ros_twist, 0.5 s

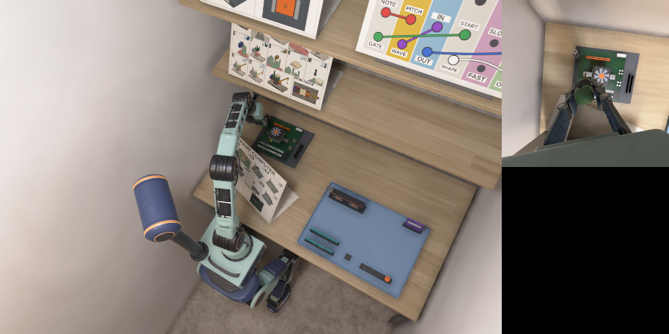R 578 185 195, 23 2 -97, 36 -93 6, 31. Base. Camera -117 -563 1800, 26 37 -89, 52 -83 -19

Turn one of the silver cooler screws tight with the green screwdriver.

twist: {linear: {x: -0.003, y: -0.006, z: -0.002}, angular: {x: 0.48, y: 0.06, z: -2.08}}
gripper: {position: 0.024}
cmd_vel: {linear: {x: 0.000, y: 0.000}, angular: {z: 0.000}}
